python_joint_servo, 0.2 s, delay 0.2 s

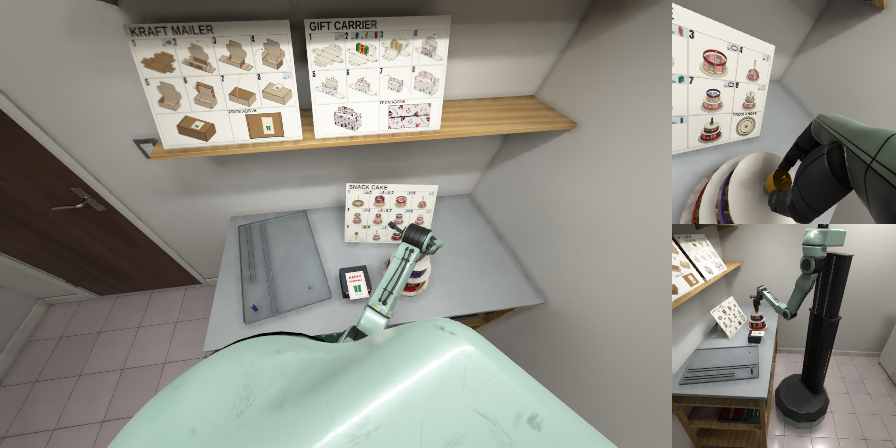R joints 76 17 97 -12 -79 21, 201 -595 1004, 3 -1 -100, -15 -99 1, 14, tips 18 33 149, 21 77 150, 8 54 76, -13 52 67. Torso joints 788. Base. Head -43 52. Camera 85 -51 1761, 45 -42 -79, -68 -73 0
arm.servo_j([1.331, 0.298, 1.702, -0.216, -1.382, 0.373])
arm.gripper.move(0.014)
arm.move_thumb(0.018, 0.033, 0.149)
arm.move_index(0.021, 0.077, 0.150)
arm.move_middle(0.008, 0.054, 0.076)
arm.move_ring(-0.013, 0.052, 0.067)
torso.move(0.788)
base.move(0.000, 0.000, 0.000)
head.move(-0.749, 0.906)

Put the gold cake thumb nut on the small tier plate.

arm.servo_j([1.324, 0.299, 1.697, -0.233, -1.379, 0.385])
arm.gripper.move(0.017)
arm.move_thumb(0.018, 0.031, 0.149)
arm.move_index(0.020, 0.080, 0.150)
arm.move_middle(0.008, 0.053, 0.076)
arm.move_ring(-0.013, 0.051, 0.068)
